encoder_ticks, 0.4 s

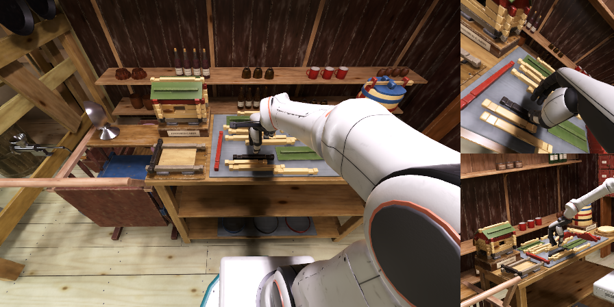R joints -5 -7 127 -16 27 6, 561 50 82, 0 -1 -100, 100 -1 0, 23, tips 21 44 177, 34 89 178, 9 89 178, -14 57 94, -30 55 85. Torso joints 369. Base. Camera 19 156 634, 67 -1 -74, -1 -100 0
1993,1964,3497,1866,2355,2114,23,21,44,177,34,89,178,9,89,178,-14,57,94,-30,55,85,369,0,0,2048

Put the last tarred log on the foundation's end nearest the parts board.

1988,1964,3505,1878,2345,2111,23,21,44,177,34,89,178,9,89,178,-14,57,93,-30,55,85,369,0,0,2048
